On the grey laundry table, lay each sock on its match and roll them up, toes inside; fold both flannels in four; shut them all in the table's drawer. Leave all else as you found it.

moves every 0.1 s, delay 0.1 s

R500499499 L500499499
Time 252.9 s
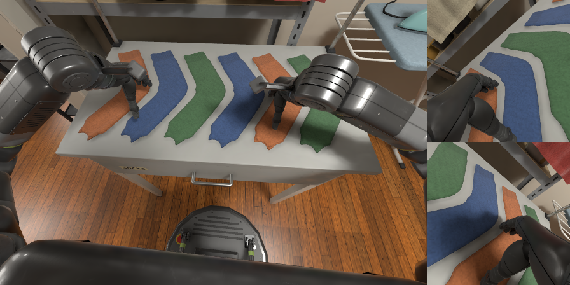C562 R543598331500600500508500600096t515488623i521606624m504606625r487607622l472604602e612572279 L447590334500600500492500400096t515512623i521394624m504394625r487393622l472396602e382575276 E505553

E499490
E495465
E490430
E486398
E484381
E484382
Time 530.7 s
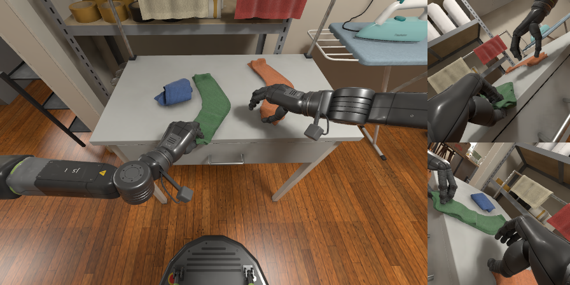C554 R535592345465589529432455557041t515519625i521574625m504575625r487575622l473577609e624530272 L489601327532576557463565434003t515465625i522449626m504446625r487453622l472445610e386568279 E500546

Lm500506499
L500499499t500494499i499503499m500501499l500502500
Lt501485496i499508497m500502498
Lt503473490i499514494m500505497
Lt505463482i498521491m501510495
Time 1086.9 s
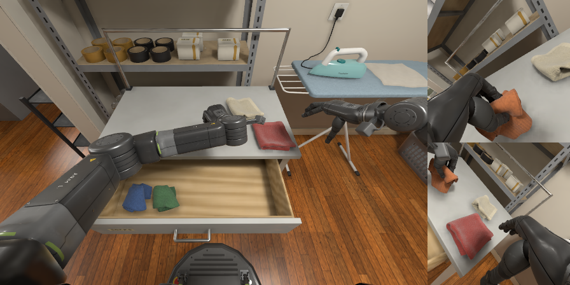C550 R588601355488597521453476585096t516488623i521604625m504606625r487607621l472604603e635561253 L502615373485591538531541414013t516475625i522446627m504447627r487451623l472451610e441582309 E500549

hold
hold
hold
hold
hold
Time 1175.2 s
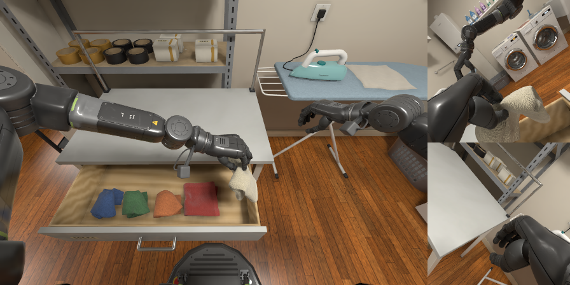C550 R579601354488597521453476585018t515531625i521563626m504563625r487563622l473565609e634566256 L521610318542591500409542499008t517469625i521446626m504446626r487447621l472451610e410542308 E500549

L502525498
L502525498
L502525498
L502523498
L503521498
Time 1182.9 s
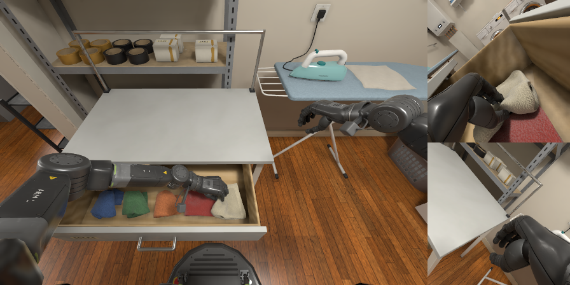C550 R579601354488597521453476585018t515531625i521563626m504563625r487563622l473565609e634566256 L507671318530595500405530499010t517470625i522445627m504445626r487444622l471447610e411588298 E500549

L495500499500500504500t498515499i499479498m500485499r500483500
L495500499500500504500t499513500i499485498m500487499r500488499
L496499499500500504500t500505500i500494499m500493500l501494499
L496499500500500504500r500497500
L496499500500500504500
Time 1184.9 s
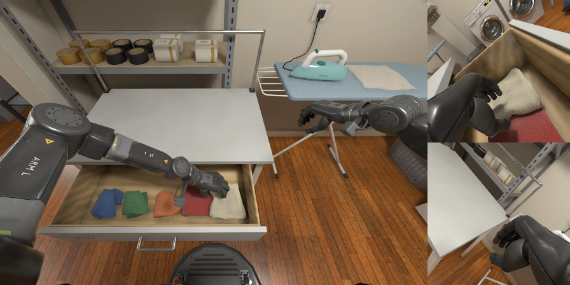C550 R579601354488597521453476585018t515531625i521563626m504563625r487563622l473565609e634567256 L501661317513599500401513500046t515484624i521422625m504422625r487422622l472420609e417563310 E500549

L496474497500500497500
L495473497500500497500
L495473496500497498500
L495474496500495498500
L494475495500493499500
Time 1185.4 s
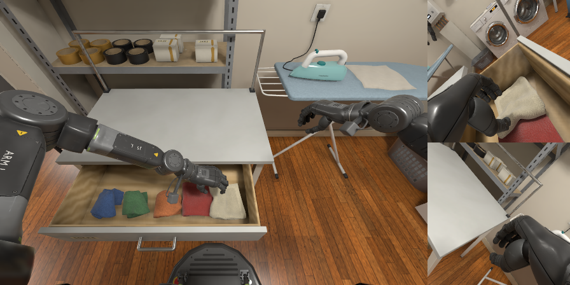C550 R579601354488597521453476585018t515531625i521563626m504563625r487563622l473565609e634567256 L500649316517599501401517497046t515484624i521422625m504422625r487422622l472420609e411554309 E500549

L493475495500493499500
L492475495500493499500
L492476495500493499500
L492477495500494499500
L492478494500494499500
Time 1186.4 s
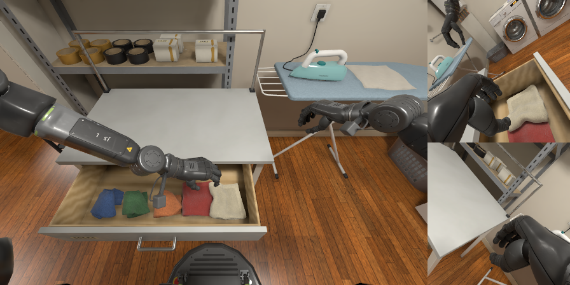C550 R579600354488597521453476585018t515531625i521563626m504563625r487563622l473565609e634566256 L493628312520598505405520478046t515484624i521422625m504422625r487422622l472420609e405533303 E500549

hold
hold
hold
hold
L495498498501498499500t500495500i500505500m500505500r500505500l500505500
L492496495501497497500
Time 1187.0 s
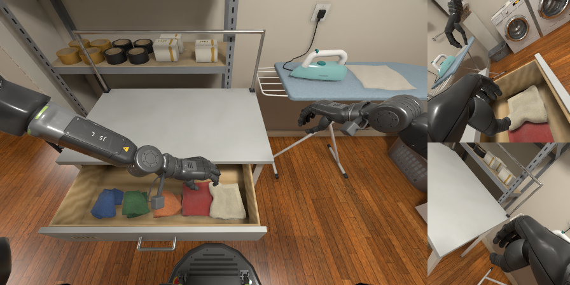C550 R579601354488597521453476585018t515531625i521563626m504563625r487563622l473565609e634565256 L493628312520598505405520476046t515484624i521422625m504422625r487422622l472420609e404531303 E500549

L489495493502495496500t500495500i500505500m500505500r500505500l500505500
L488495493502495496500t500496500i500504500m500505500r500505500l500505500
L487496492503494495500t500497500i500504500m500505500r500505500l500505500
L487496491503494495500t500497500i500504500m500505500r500505500l500505500
L486496490503493494500t500496500i500504500m500505500r500505500l500505500e470519478
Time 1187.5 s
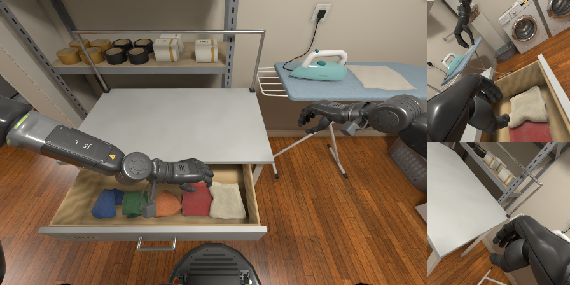C550 R579601354488597521453476585018t515531625i521563626m504563625r487563622l473565609e634565256 L489626310525596510408527470032t515477624i521430625m504431625r487430622l472429609e395534298 E500549

L485495490503493494500i500504500m500505500r500505500l500505500e467523473
L484496489503492494500t499496500i500504500m500505500r500505500l500505500e466529468
L484496488503492494500t499496500i500504500m500505500r500505500l500505500e466528464
L483498488503492493500t500496500i500504500m500505500r500505500l500505500e468531459
L483498487503492493500t500496500i500504500m500506500r500505500l500505500e471531455
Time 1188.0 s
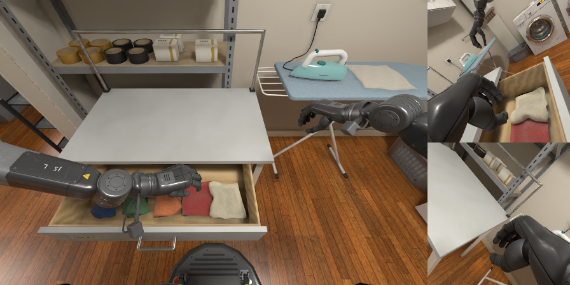C550 R579600354488597521453476585018t515531625i521563626m504563625r487563622l473565609e634565256 L482624305532593518416537461019t515471624i521436625m504439626r487438622l472437609e380545284 E500549

L483499486503492493500t500496500i500505500r500504500e472531450
L483498485504491492500t500496500i500505500e477528448
L482499485504491492500t500495500i500504500e481523448
L482500485504490492500t500495500i500503500e485515454
L482500484504490493500t500496499i500502499m500501499e489508459
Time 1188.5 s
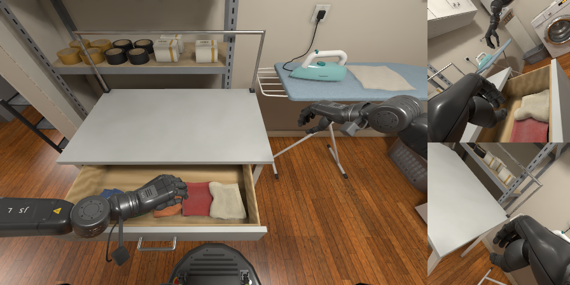C550 R579601354488597521453476585018t515531625i521563626m504563625r487563622l473565609e634565257 L475623299540587529427549452006t515465624i521443625m504444626r487444622l472442609e368559261 E500549

L482500483504490493500t500498500i500501500m500500499
L482501481505491494500m500499500
L482503480506491494500m500499501
L482504478507490494500
L482505477507490494500
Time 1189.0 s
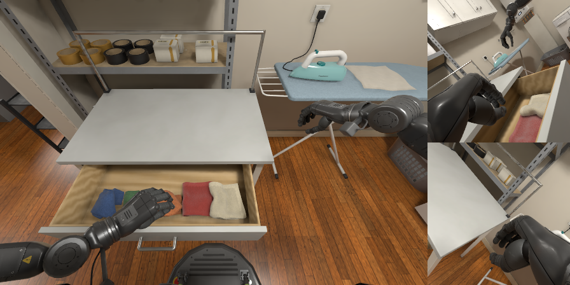C550 R579601354488597521453476585018t515531625i521563626m504563625r487563622l473565609e634566257 L466623291543580542442560446002t515462624i521445625m504444625r487444622l472442609e365560245 E500549

L482506476507490495500
L482507476507491495500
L483509477506490495500e501512494
L484509478506490495500
L485510480506491495500
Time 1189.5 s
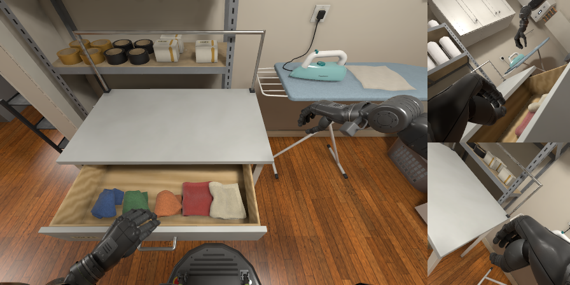C550 R579601354488597521453476585018t515531625i521563626m504563625r487563622l473565609e634565257 L458626280542570558457572445002t515462624i521445625m504444626r487444622l472442609e364562240 E500549

L486510483507491495500
L489512486506491495500e506525501
L491513489505491496500
L492516492505492497500
L492519494504494498500
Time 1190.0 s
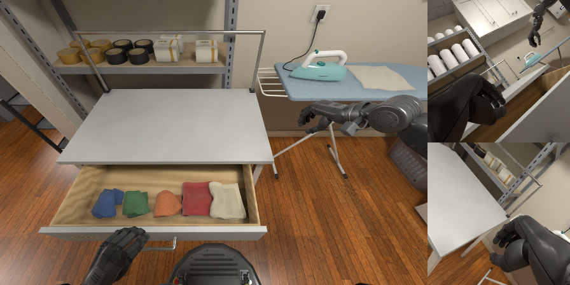C550 R579601355488597521453476585018t515531625i521563626m504563625r487563622l473565609e635565257 L452631272537560571471580447002t515462624i521445625m504444626r487444622l472442609e367573240 E500549

L494522496504495498500
L495524497503495498500
L497524498503496499500
L498522500502497500500
L500520501501497500500
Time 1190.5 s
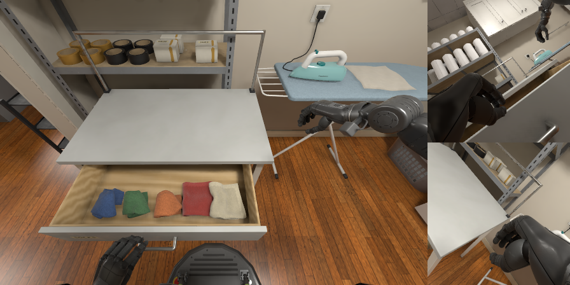C550 R579601355488597521453476585018t515531625i521563626m504563625r487563622l473565609e634566257 L449641270533554578479584451002t515462624i521445625m504444626r487444622l472442609e372586241 E500549

L500518502
L500516503
L500514503499499500500
L500509503
hold
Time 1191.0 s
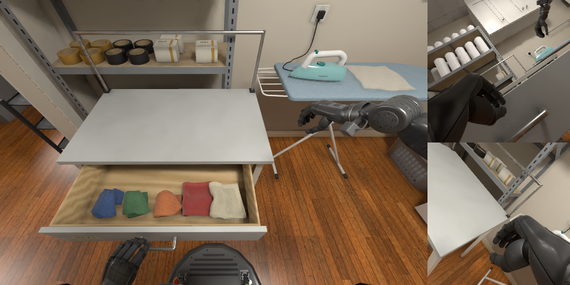C550 R579601355488597521453476585018t515531625i521563626m504563625r487563622l473565609e634566257 L449650270531553579480585451002t515462624i521445625m504444626r487444622l472442609e376593242 E500549

hold
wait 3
L500500502
hold
hold
hold
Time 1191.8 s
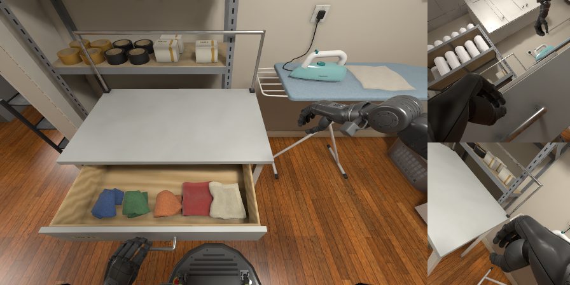C550 R579601355488597521453476585018t515531625i521563626m504563625r487563622l473565609e634566257 L449651271530553579481585450002t515462624i521445625m504444626r487444622l472442609e376593242 E500549

L500500503
L500500505
L500500507
L500500507500499500500
L500500509e501501506
L500499511500498500500
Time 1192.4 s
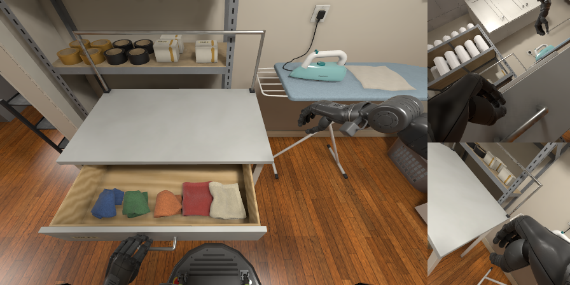C550 R579601355488597521453476585018t515531625i521563626m504563625r487563622l473565609e634566257 L449651273530553579481585450002t515462624i521445625m504444626r487444622l472442609e376593243 E500549

L500499512
L500500514
L500501517500499500500
L500501520500498500500r499494503
L500501521500498500500
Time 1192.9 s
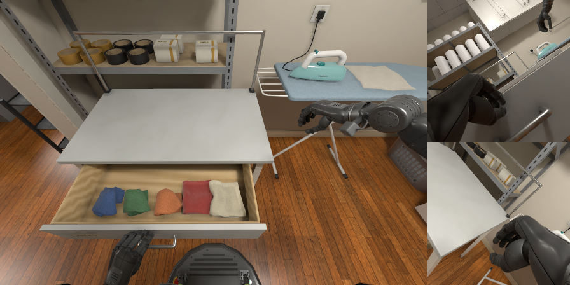C549 R579600355488597521453476585018t515531625i521563626m504563625r487563622l473565609e634566258 L449651278528553580482585450001t515462624i521445625m504446625r488448620l472442609e376593245 E500549

L500501522500498500500m500498501r499493503
L500500522500498500500r499492503
L500500522m500497501
L500500523499498500500r499491504
L500500524
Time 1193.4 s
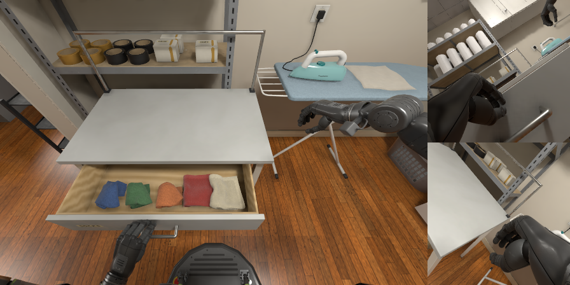C549 R579600355488597521453476585018t515531625i521563626m504563625r487563622l473565609e634566258 L449651285525553581484585450001t515462624i521445625m504446625r488447620l472442609e377593247 E500549

L500500524500498500500r498490504
L500500524500498499500
L500500525500498500500r498490503
L499500527500498500500r498489503e503500511
L499499527501498500500m500498501
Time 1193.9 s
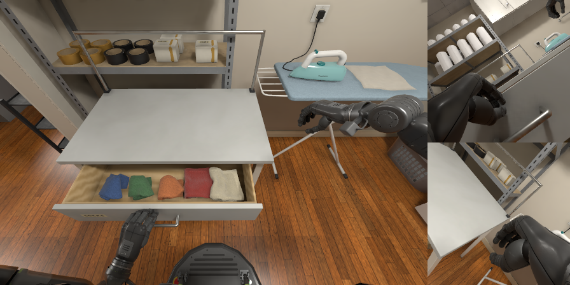C549 R579600355488597521453476585018t515531625i521563626m504563625r487563622l473565609e634566257 L449651295522554582486584448002t515462624i521445625m504445625r488446621l472442609e377593250 E500549

L499499527500497500500
L499499526r499489504
L499499526500498500500m499498502
L499499526501498500500
L500499526501497500500
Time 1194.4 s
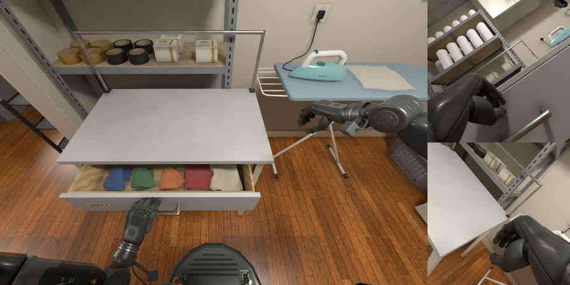C549 R579601355488597521453476585018t515531625i521563626m504563625r487563622l473565609e634566257 L449651305519554582488584448002t515462624i521445625m504444625r488444621l472442609e379594253 E500549

L500499526
L500499526500498500500
L500499525500498500500m500497501
L500499524500498500500
L499499523500498500500
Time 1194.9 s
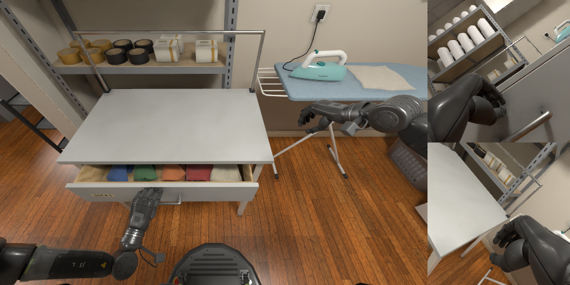C550 R579601355488597521453476585018t515531625i521563626m504563625r487563622l473565609e634566257 L449651314515553583490585448002t515462624i521445625m504445626r488444622l472442609e380595256 E500549

L499498523500498500500m500497500e504500511
L499498523
L499499523501498501500m500497501
L499499522r498491503
L499498520500498500500
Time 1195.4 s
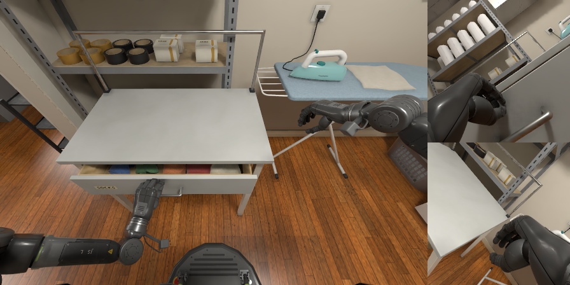C550 R579600354488597521453476585018t515531625i521563626m504563625r487563622l473565609e634565257 L449651323513554584492584447002t515462624i521445625m504445625r488443622l472442609e382595260 E500549

L499498519500499500500r498492502
L499498518500499500500
L499499518501499500500r499492502
L499499516500499500500m500496502
L499499515500499500500r499493503
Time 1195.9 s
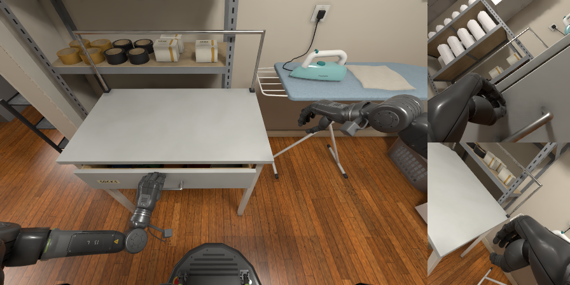C550 R579600354488597521453476585018t515531625i521563626m504563625r487563622l473565609e634565257 L449651329510553584493585447001t515462624i521445625m504446625r487443622l472442609e384596262 E500549

L499499513
L500499511500499500500
L499499510m500496501r500494502
Lr500495501
hold
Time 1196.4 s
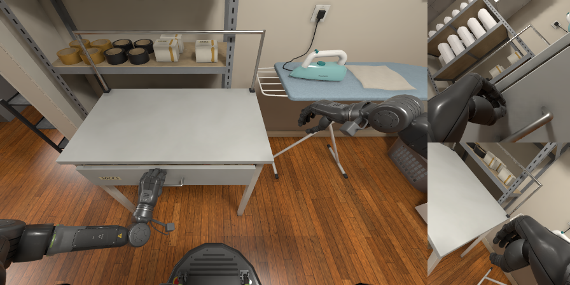C550 R579600354488597521453476585018t515531625i521563626m504563625r487563622l473565609e634565257 L449651333509553584494585447002t515462624i521445625m504445625r487442623l472442609e385597263 E500549

hold
Lr499496502
hold
L500499505m499495502
L500499506r500496501
L499499507r500497501
L499499509
L499499510
L499499510m500494503
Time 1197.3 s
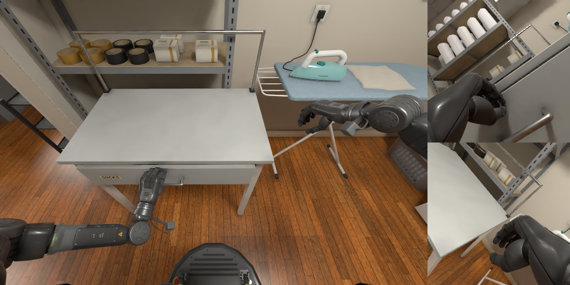C550 R579600354488597521453476585018t515531625i521563626m504563625r487563622l473565609e634565257 L449651334509553584494585447001t515462624i521445625m504445625r487443622l472442609e385597264 E500549

L499499510r500497501
L499499510r500498501
L499499511
L500499510
L500500509r499498500
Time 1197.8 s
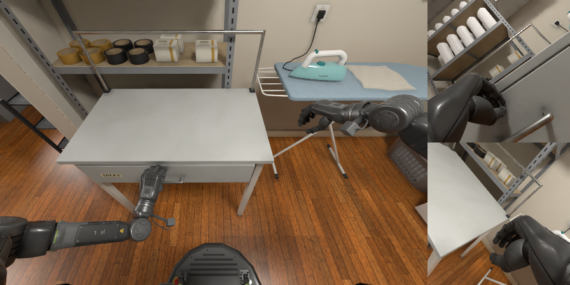C550 R579600354488597521453476585018t515531625i521563626m504563625r487563622l473565609e634565257 L449651337509553584494585447001t515462624i521445625m504446625r488443622l472442609e385597265 E500549

Lm499493503
hold
Lr500499500
hold
Lm500492502r500500501
L499499505
L499499506
L499499507r501500500
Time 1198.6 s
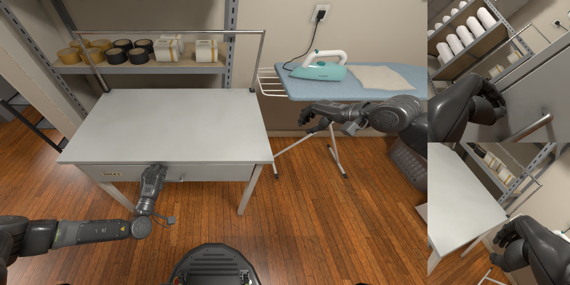C550 R579600354488597521453476585018t515531625i521563626m504563625r487563622l473565609e634565257 L449651338509553584494585447001t515462624i521445625m504446625r487444622l472442609e386597265 E500549

L499499508m499492503
Lm499491504e502498506
Lr500499500
L499500507
Lm500490504r499499500
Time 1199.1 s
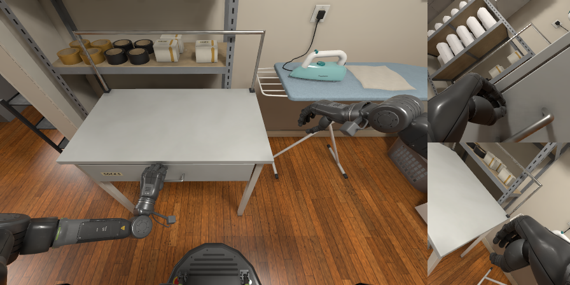C549 R579600355488597521453476585018t515531625i521563626m504563625r487563622l473565609e634565257 L449651339509553584494585447001t515462624i521445625m504447625r488444621l472442609e386597266 E500549

Lm500489504
hold
L499500508
L500500509m499488504
L500500510m499488505
hold
L499500510i500499500m499487505r500499501
hold
Lm499486505
L499500510
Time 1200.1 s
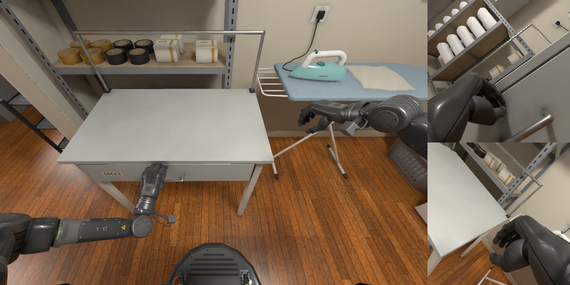C549 R579600355488597521453476585018t515531625i521563626m504563625r487563622l473565609e634566258 L449651339509553585494585448001t515462624i521445625m504447625r487445622l472442609e386597267 E500549

Lm499485505
L499500508
L499500503m499484506
L499500498
L499499494
L499499491m500486504
L499499489m500490502r500501499
L499500490m500495501
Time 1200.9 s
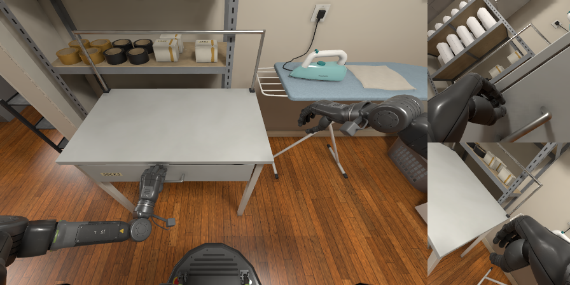C550 R579601354488597521453476585018t515531625i521563626m504563625r487563622l473565609e634565257 L449651336509553584494585447006t515462624i521445625m504437629r487443622l472442609e385597264 E500549

Lm500507498
L500499498m500512496
Lm500511496
hold
Rt500498500i500502500m500502500r500502500l500502500 Lt500503500i500497500m500499499r500496500l500497500
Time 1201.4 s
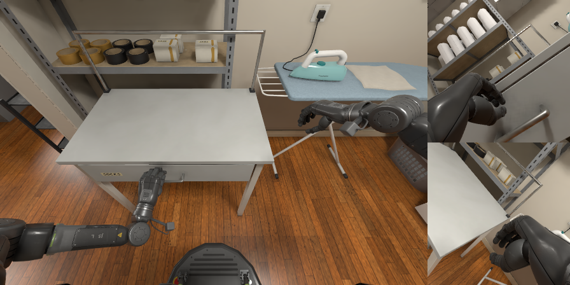C550 R579601354488597521453476585018t515531625i521563626m504563625r487563622l473565609e634565257 L449651333509553584494585447003t515462624i521445625m504442626r487444621l472442609e385596263 E500549

R500499498t500492500i500508500m500508500r500508500l500508500 L498499498t500509500i500491500m500492500r500491500l500493500
R500499496t500487500i500513500m500513500r500510500l500511500 L497498496t500514500i500486500m500487500r500488500l500487500
R500500493500501500500t500484500i500516500m500515500r500511500l500513500 L497497494499501500500t500517500i500484500m500484500r500486500l500488500
R499500492t500483500i500517500m500516500r500513500l500517499 L497497494498501501500t500518500i500483500m500483500r500484501l499484500
R500500492501501500500t500482500i500517500m500517500r500515501l500514499 L496497493498502501500t500518500i500483500m501484500r500482500l500482500
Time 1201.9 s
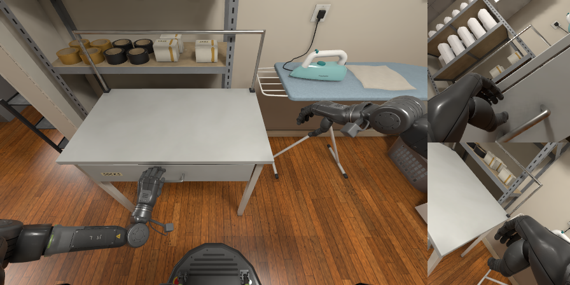C550 R579601353488597521454476585043t515518625i521576626m504576625r487574622l473577610e635564255 L448651332509554584494584447029t515475625i521431625m504431625r487432621l472429609e384596262 E500549

R500500492t500482500i500517500m500518500r500517500l500513497 L496497492t500518500i500483500m500483500r500482500l501484499
R500500491500501500500t500483499i500516499m500518500r500518499l500512495 L495496492498502500500t500518500i500484500m500482500r500483500l502487497
R499500490500501500500t500487498i500512498m500514500r500517499l500509496 L495496491t500515500i500484500m500482500r500483500l501488495
R500501490500502500500l499507496 L494496491498501500500t500514498i500489500m500485500r500486500
R500501490r500506500l499505497 L495497490498502500500i500493499r500490500l499492496
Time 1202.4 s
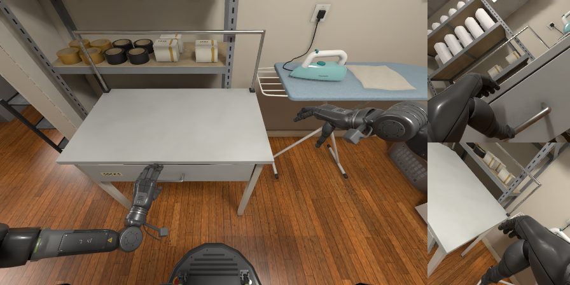C550 R579601349489597522455475586096t515491624i522604625m504604626r487601622l473599605e636561251 L446649328511556582492583444087t515504625i521402626m504402626r487403622l473404607e380592260 E500549

R501501489500501500500r500502500l499504498 L495496490498502501500i500496499l499495497
R500500489500501500500 L495496490498502501500
R501500489501501500500 L494495490498502500500l500498499
R500500489501502500500 L494495490497502500500
R501501489 L494495491
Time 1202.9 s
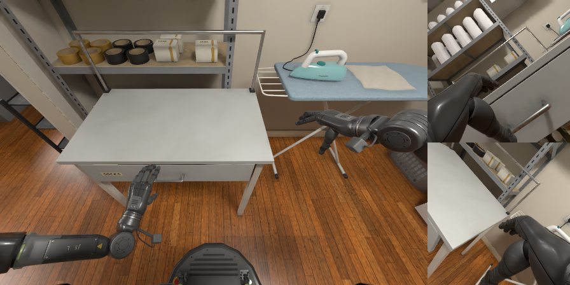C550 R580602344489597523457475587096t515488623i522606624m504607626r487607622l472604602e638556247 L444647323513559580489581442096t515512623i521395625m504394626r487393622l472398604e377588257 E500549

R500501489500501500500 L494496491498502501500e493489497
R501501489500501500500 L495496490498502500500
R500501489500502501500 L495496490497502500500
R500501489 L495496491497502500500
R500500489 L494496491
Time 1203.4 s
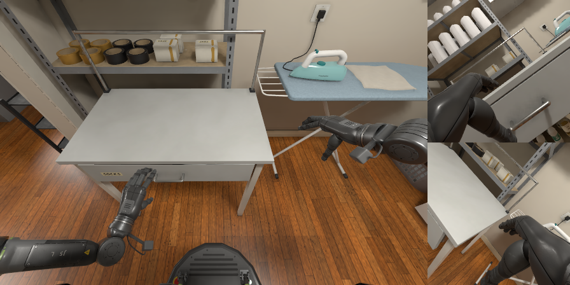C550 R580602338489596524459474588096t515488623i522606624m504607626r487607622l472604602e639550242 L442645318515562577487578439096t515512623i521395625m504394626r487393622l472396602e373583255 E500549

R500500490500501500500 L495496491498502500500
R500500491 L495496491
R500501491500501500500 L495496493498501501500
R501501491500501500500 L496496493498501501500
R500501492500501500500 L496497494
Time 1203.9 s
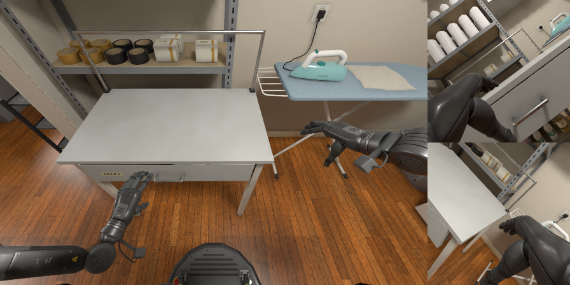C550 R580602333489596524461473588096t515488623i522606624m504607626r487607622l472604602e639544238 L440644314516565574485576437096t515512623i521395625m504394626r487393622l472396602e371579251 E500549

R500500493501501500500 L496497494498502500500
R500500494 L496498495
R500500495500501500500 L497497496
hold
L499499499
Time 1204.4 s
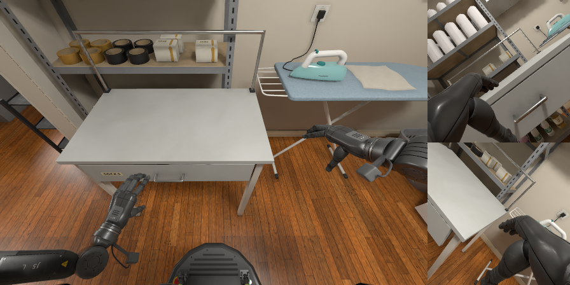C550 R581603330490596526462472588096t515488623i522606624m504607626r487607622l472604602e638540235 L438643311518567572484574435096t515512623i521395625m504394626r487393622l472396602e369576249 E500549

R500500501
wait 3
L500500501
R500501503
R501501503
hold
hold
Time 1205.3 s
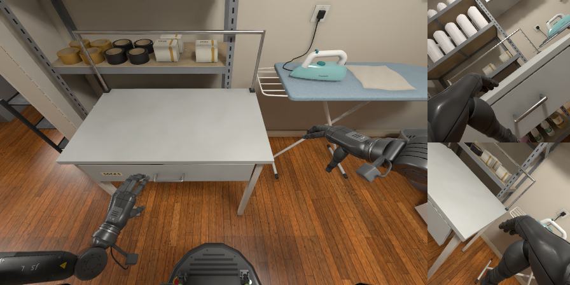C550 R581603330490596525463473589096t515488623i522606624m504607626r487607622l472604602e638540236 L438642310517567572484574435096t515512623i521395625m504394626r487393622l472396602e369576249 E500549

hold
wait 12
L498502501t500491502i500504501m500504500r500504500l500503502
L496504502t500490502i500505501m500505500r500505500
L495506503501499500500l500503502
L495506504502499499500t500495500i500499499m500504500r500504499l500504502
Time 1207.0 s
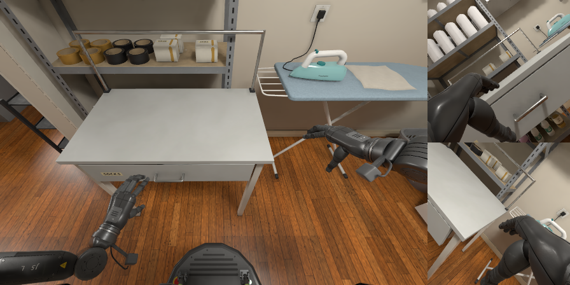C550 R581603330490596525463473589096t515488623i522606624m504607626r487607622l472604602e638540235 L437643311517567572484574435091t515506624i521402626m504397626r487396622l472398604e369576249 E500549

L495506504502498499500m500504500r500504500
L494507504502498500500t500497500m500504500r500504500l500503501
L494507504502498500500t500496500i500491498m500505500r500505500
L494508505502498500500t500496500m500505500
L494508505502498499500t500496500m500505500r500505500l500504502
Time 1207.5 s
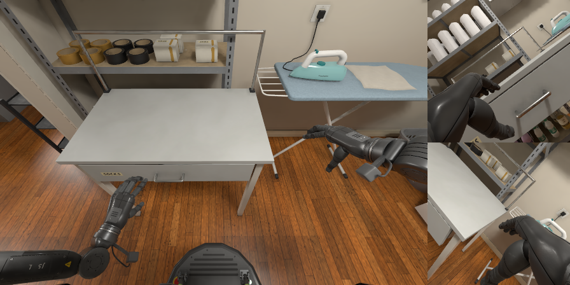C550 R581603330490596525463473589096t515488623i522606624m504607626r487607622l472604602e638540235 L435646312516564575486577437081t515499625i521403627m504403625r487403622l472403606e370578250 E500549

L493508506503498499500t500496500m500505500r500505500l500509503
L493508507503498500500t500496500m500505500r500505500l501513503
L493508507503498500500t500497500m500505500r500505500
L494508507502498500500t500497500m500505500r500505500l500506500
L494508507502497499500t500497500m500505500r500505500l500505500
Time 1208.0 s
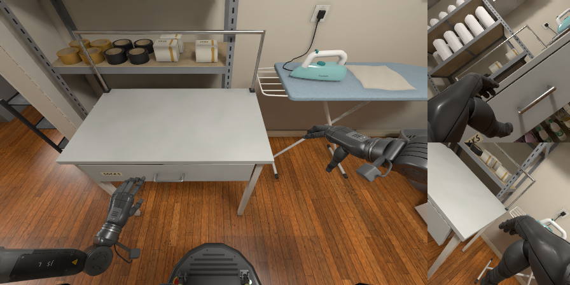C550 R581603330490596525463473589096t515488623i522606624m504607626r487607622l472604602e638540235 L431650315514561578488580441073t515493625i521398625m504411625r487411622l473416609e372582251 E500549

L494508508503497499500t500497500m500505500r500505500l500505500
L495508508503497499500t500497500m500505500r500505500l500506500
L495507509503498500500t500497500m500505500r500505500l500505500
L495506509503498500500t500497500m500505500r500505500l500505500
L496506509503498500500t500497500m500505500r500505500l500505500e507508507
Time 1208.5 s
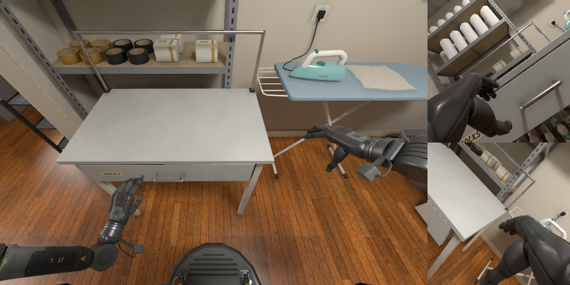C550 R581603330490596525463473589096t515488623i522606624m504607626r487607622l472604602e638540235 L429654318511557582492582444065t515489625i521398625m504419626r487419622l473424609e374586253 E500549

L496506509503497499500t500497500m500505500r500505500l500505500e507508508
L497506510502497499500t500496500m500505500r500505500l500505500
L497506510502498500500m500505500r500505500l500505500
L498504510502498500500t500496500m500506500r500505500l500505500
L497504510502498500500t500496500m500506500r500505500l500505500
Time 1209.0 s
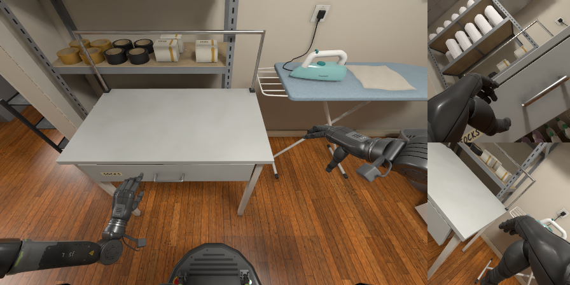C550 R581603330490596525463473589096t515488623i522606624m504607626r487607622l472604602e638540235 L427657323509553585494585448056t515484625i521398625m504427626r487427622l473432609e377590256 E500549

L497504510501498500500t500496500m500506500r500505500l500505500
L498504511501499500500t500496500m500506500r500505500l500505500
L499503511501499500500t500496500m500506500r500505500l500505500
L499503511502498500500t500495500m500506500r500505500
L499503511t500495500m500506500r500505500
